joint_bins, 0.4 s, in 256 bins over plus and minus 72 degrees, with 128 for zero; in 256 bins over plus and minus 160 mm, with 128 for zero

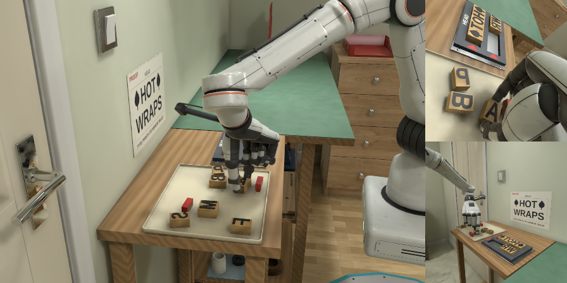R joints -35 19 99 -59 111 108, 485 175 831, 0 0 -100, -22 -98 0, 22, tips 22 36 176, 22 95 178, 9 63 89, -15 60 80, -31 59 72. Torso joints 342. Base. Camera 286 1058 1320, 27 -88 -39, -96 -29 -1

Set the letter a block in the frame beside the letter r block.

128 126 126 125 133 123 12 128 128 128 128 128 128 128 128 128 128 128 128 128 128 128 128 128 128 128
